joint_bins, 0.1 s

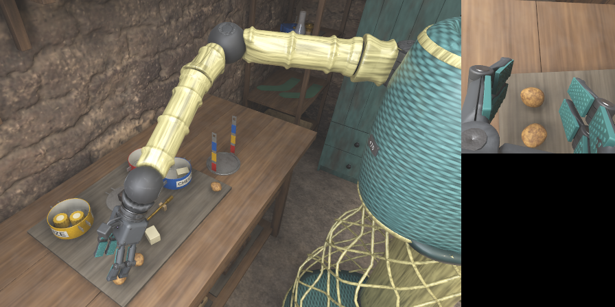R joints 94 10 66 86 73 42 46, 830 221 112, 37 35 -86, 68 -74 -1, 70. Torso joints 753. Base. Camera 534 633 824, 2 -77 -63, -100 -6 4

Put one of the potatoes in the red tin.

126 127 127 126 126 126 128 159 128 128 128 128
